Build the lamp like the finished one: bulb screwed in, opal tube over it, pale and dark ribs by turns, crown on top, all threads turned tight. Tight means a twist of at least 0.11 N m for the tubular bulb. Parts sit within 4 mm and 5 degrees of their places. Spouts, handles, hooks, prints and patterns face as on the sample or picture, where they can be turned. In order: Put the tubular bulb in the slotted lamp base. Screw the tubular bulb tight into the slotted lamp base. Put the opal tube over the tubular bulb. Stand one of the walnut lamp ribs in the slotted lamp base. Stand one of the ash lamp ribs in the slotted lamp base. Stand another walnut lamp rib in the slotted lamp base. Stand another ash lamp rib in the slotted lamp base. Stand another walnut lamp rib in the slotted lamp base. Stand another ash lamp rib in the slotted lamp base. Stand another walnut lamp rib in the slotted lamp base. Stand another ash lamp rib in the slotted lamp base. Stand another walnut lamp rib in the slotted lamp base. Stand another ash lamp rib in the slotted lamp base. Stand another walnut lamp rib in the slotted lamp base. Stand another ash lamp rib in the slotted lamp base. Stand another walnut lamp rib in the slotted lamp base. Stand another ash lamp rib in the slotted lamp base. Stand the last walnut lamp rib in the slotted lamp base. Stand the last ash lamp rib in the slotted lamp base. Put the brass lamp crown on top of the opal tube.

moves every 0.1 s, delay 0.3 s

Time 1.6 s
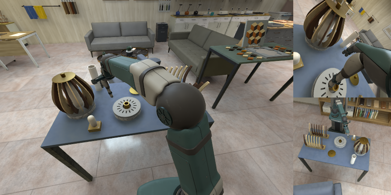C542 R444604382500600500438500579096t515488623i521606624m504606625e519544292

hold
Rm500498500
Ri498500500m500481499
Ri496500500m500456485
Ri495500500m501445462
Rm502458456
Ri498500500m502481468
Rm501495486
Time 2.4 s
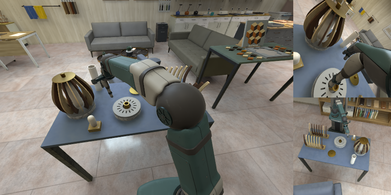C542 R444604382500600500438500579086t515488623i518605624m504573618e519544292

Rm501498493
Rm500500495
R500499500
R500496500e500497500
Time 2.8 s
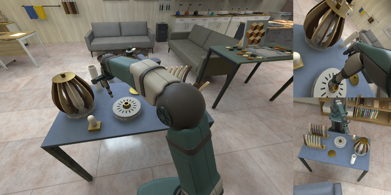C542 R444604382500600500438500579072t515488623i516605624m506544578e519544292

R500493500e500493500
R500489500e500489500
R500487500e500485500
R500483500e500482500
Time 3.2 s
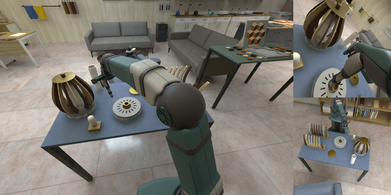C542 R444604382500600500438500579072t515488623i516605624m506544574e519545292

R501480500e500480500
R501477500e500479500
R500474500e500478500
R500474500e500478500
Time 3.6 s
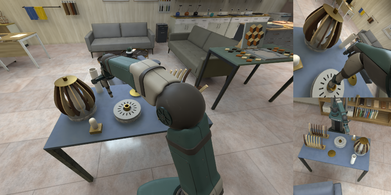C542 R444604382500600500438500579072t515488623i516605624m506544574e519545292

R500476500e500478500
R500478500e500478500
R500478500e500478500
R500478500e500478500
